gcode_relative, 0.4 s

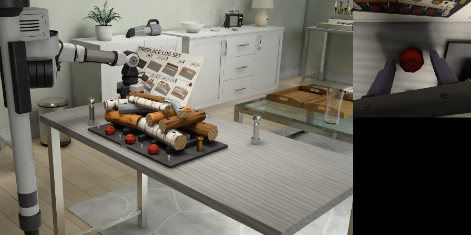R 780 277 24, 0 0 -100, 27 -96 0, 57. Base. Camera -304 -1169 565, 65 70 -30, 73 -68 2

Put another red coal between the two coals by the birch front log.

G91 G1 X0.2 Y0.9 Z-3.6 A0.0 B0.0 C0.0 S16.9
